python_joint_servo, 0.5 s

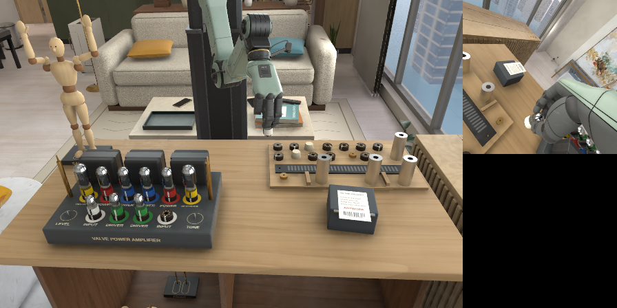R joints -25 18 119 -10 -103 5, 571 212 226, -3 -7 -100, 97 24 -4, 16, tips 20 40 148, 31 75 150, 8 75 149, -14 52 67. Torso joints 702. Base. Camera 1511 185 703, -84 -7 -53, -6 100 -4
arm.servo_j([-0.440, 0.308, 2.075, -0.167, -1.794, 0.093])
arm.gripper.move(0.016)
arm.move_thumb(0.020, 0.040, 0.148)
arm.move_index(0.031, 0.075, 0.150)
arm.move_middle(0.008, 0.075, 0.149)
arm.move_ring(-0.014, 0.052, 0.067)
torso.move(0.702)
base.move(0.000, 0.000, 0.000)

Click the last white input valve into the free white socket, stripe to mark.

arm.servo_j([-0.053, 0.461, 1.884, 0.303, -1.763, -0.465])
arm.gripper.move(0.001)
arm.move_thumb(0.024, 0.076, 0.132)
arm.move_index(0.028, 0.055, 0.143)
arm.move_middle(0.007, 0.056, 0.140)
